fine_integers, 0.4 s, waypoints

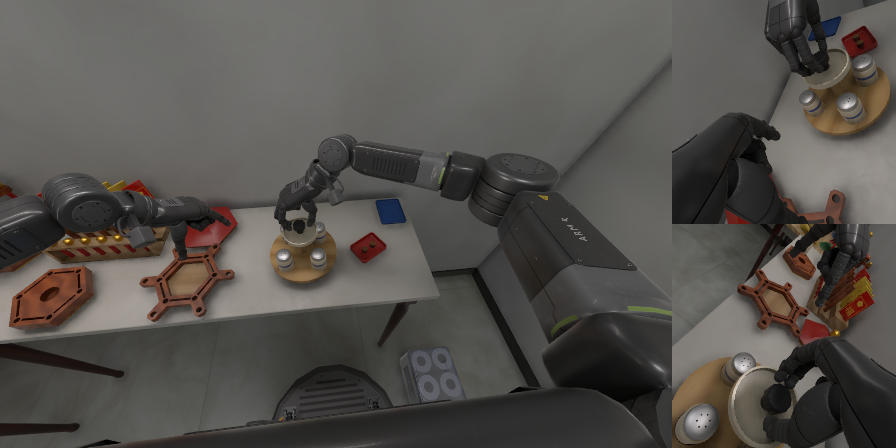R 475 49 171, 0 0 -100, -2 100 0, 37, tips 15 21 125, 24 73 125, 7 73 126, -10 40 66, -21 39 60. L 425 258 203, 0 0 -100, -74 67 0, 72, tips 15 12 123, 16 -106 124, 7 -44 74, -10 -40 66, -22 -39 60. Base. Head -6 50. Camera 73 -6 653, 63 -6 -78, -10 -99 0
47533,4911,17054,-347,31384,41,3739,1503,2056,12466,2375,7255,12539,663,7335,12578,-985,4020,6600,-2096,3887,5972,42521,25830,20348,-12729,28689,-23,7224,1493,1246,12288,1551,-10564,12362,652,-4393,7441,-1006,-4003,6612,-2159,-3864,5978,0,0,0,-1001,8763

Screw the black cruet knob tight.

47553,4910,16862,-10738,29566,-48,1174,1512,2916,12468,2377,6461,12545,662,6452,12584,-990,4017,6570,-2142,3896,5900,42516,25854,20279,-12731,28695,-23,7185,1463,1141,12328,1460,-10606,12371,653,-4394,7452,-1021,-4006,6551,-2064,-3951,5884,34,-5,0,-993,8745
